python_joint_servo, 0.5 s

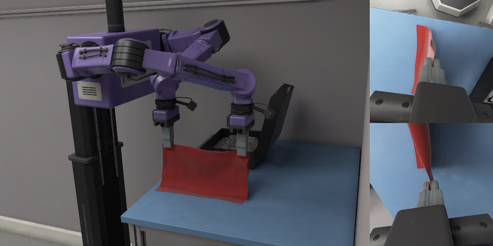R joints 100 19 63 74 82 84 20, 576 -91 156, 0 -1 -100, -9 100 -1, 2. L joints 102 -5 70 100 -58 -80 -51, 322 -116 155, 0 0 -100, -10 100 0, 3. Torso joints 818. Base. Camera 1042 -1202 608, -49 82 -28, 86 50 -5
right.servo_j([1.740, 0.333, 1.106, 1.291, 1.427, 1.468, 0.357])
right.gripper.move(0.002)
left.servo_j([1.786, -0.079, 1.229, 1.750, -1.014, -1.401, -0.884])
left.gripper.move(0.003)
torso.move(0.818)
base.move(0.000, 0.000, 0.000)

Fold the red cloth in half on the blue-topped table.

right.servo_j([1.551, 0.082, 1.110, 1.060, 1.400, 1.373, 0.456])
right.gripper.move(0.000)
left.servo_j([1.692, 0.103, 1.049, 1.950, -1.305, -1.241, -0.867])
